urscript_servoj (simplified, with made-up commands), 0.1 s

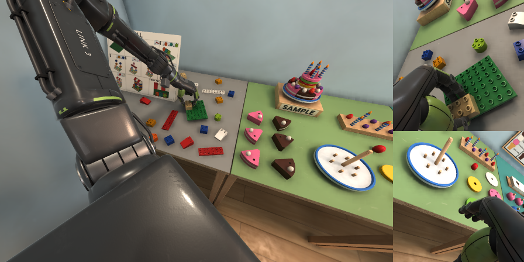R joints 85 82 -76 127 -104 66 -147, 418 -295 90, 0 0 -100, 96 27 0, 96, tips 15 -12 123, 21 106 124, 4 106 125, -13 107 122, -28 104 102. L joints -11 133 -37 107 20 28 80, 372 463 43, 0 0 -100, -87 49 0, 25, tips 13 -26 124, 25 -65 125, 6 -66 125, -10 -43 56, -22 -42 51. Torso joints 226. Base. Head 49 51. Camera 70 58 450, 42 48 -77, 75 -66 0
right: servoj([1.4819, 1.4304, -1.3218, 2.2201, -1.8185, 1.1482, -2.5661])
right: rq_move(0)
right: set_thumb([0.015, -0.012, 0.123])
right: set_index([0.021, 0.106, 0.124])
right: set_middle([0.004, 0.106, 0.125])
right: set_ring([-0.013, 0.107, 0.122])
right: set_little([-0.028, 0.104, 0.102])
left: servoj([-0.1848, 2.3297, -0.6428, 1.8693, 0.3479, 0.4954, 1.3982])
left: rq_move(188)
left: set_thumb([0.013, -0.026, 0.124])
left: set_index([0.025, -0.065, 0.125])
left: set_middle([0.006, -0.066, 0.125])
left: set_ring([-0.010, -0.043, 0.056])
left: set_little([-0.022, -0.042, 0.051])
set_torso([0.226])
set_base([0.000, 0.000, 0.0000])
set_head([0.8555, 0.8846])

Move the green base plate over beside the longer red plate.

left: servoj([-0.1837, 2.3284, -0.6438, 1.8694, 0.3482, 0.4948, 1.3974])
left: rq_move(228)
left: set_thumb([0.019, -0.062, 0.109])
left: set_index([0.022, -0.046, 0.118])
left: set_middle([0.005, -0.048, 0.117])
left: set_ring([-0.010, -0.043, 0.055])
left: set_little([-0.021, -0.041, 0.052])
set_base([0.000, 0.000, -0.0001])
set_head([0.8535, 0.8846])
